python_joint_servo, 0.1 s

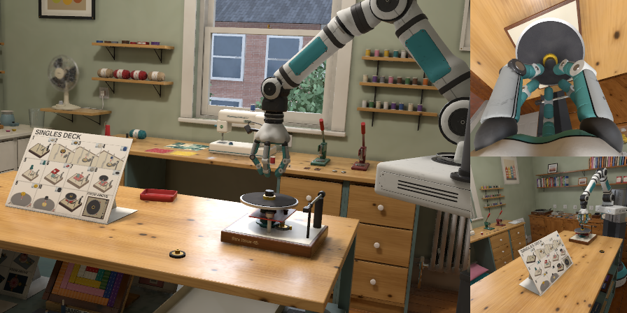R joints -18 30 102 0 48 153, 573 168 217, 0 -1 -100, -70 -72 0, 37, tips 0 -27 147, 25 -8 147, 16 21 146, -16 21 147, -25 -8 147. Torso joints 781. Base. Camera -570 1277 538, 75 -63 -17, -64 -77 5
arm.servo_j([-0.316, 0.531, 1.777, -0.007, 0.833, 2.665])
arm.gripper.move(0.037)
arm.move_thumb(0.000, -0.027, 0.147)
arm.move_index(0.025, -0.008, 0.147)
arm.move_middle(0.016, 0.021, 0.146)
arm.move_ring(-0.016, 0.021, 0.147)
arm.move_little(-0.025, -0.008, 0.147)
torso.move(0.781)
base.move(0.000, 0.000, 0.000)

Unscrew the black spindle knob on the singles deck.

arm.servo_j([-0.314, 0.541, 1.778, -0.007, 0.821, 2.663])
arm.move_thumb(0.000, -0.026, 0.147)
arm.move_index(0.026, -0.008, 0.147)
arm.move_middle(0.016, 0.022, 0.147)
arm.move_little(-0.026, -0.008, 0.147)
